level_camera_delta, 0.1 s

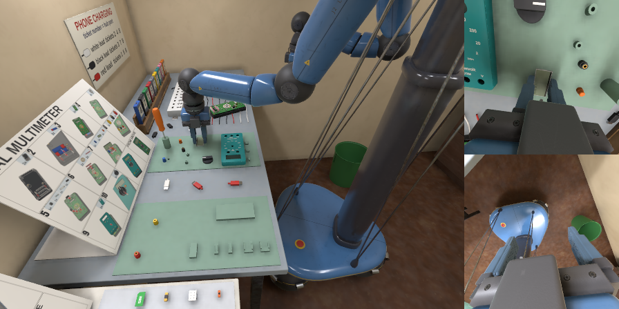R 255 410 975, 0 100 0, 36 0 93, 94. L -140 496 674, 0 100 0, -100 0 -4, 27. Base. Camera 509, -3 65 76, 100 4 0

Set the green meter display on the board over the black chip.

R500500500 L501492502500500500496 B500500500
